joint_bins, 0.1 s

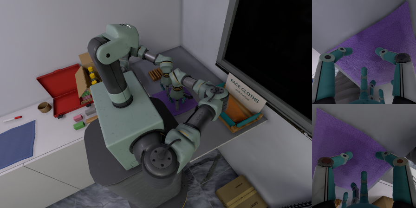R joints 81 -20 -104 80 -125 93 75, 347 208 45, -1 0 -100, -100 3 1, 64, tips 0 -40 147, 34 20 147, -35 20 147. L joints 71 71 -93 125 -135 91 27, 355 349 44, 0 0 -100, 100 -4 0, 64, tips 0 40 147, 35 -20 146, -35 -20 147. Torso joints 471. Base. Camera 20 -358 851, 19 61 -77, 90 -43 -12

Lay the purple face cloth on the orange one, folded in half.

126 128 127 127 127 127 128 115 128 128 128 128 128 128 128 128 128 126 127 128 127 127 126 129 115 128 128 128 128 128 128 128 128 128 128 128 128 128
